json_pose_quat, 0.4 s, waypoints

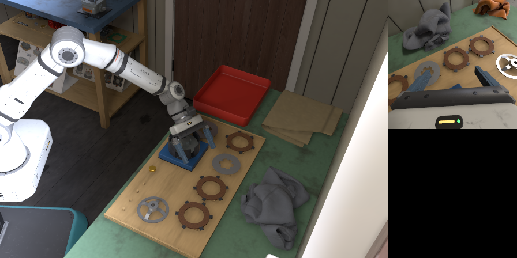R 746 -20 113, 46 -56 -69, -78 -63 -1, 110. Base. Camera 683 -1056 1188, 3 73 -68, 100 1 5
{"arm": {"position": [0.746, -0.020, 0.113], "rotation": [0.167, 0.830, -0.396, 0.356], "gripper": 0.110}, "base": [0.000, 0.000, 0.000]}

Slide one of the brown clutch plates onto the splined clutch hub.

{"arm": {"position": [0.787, -0.091, 0.068], "rotation": [0.150, 0.846, -0.364, 0.360]}}
